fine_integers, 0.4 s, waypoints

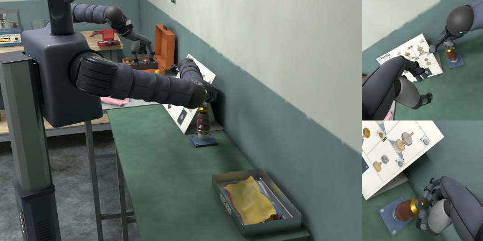R 631 74 167, 1 1 -100, 98 21 1, 12, tips 13 29 107, 20 68 108, 6 44 75, -10 40 67, -21 39 60. L 421 198 364, 0 -5 -100, -100 0 0, 33, tips 16 -22 125, 24 -71 126, 6 -71 126, -10 -40 66, -22 -39 59. Base. Camera -378 -1454 843, 47 80 -37, 86 -51 -2
63146,7352,16676,19714,24423,168,1242,1319,2874,10721,2016,6825,10807,609,4405,7516,-954,4043,6701,-2083,3943,5997,42142,19788,36366,21998,-21908,486,3341,1550,-2235,12461,2352,-7068,12563,630,-7084,12550,-985,-3998,6589,-2164,-3902,5941,0,0,0

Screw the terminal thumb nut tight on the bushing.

63309,7444,16617,19728,24420,152,2013,1594,2239,10633,1737,7230,10762,611,4409,7440,-957,4053,6622,-2061,3934,5999,42235,19836,36324,21992,-21901,481,3352,1542,-2205,12459,2388,-7125,12560,632,-7079,12553,-990,-4046,6571,-2117,-3922,5908,7,0,1
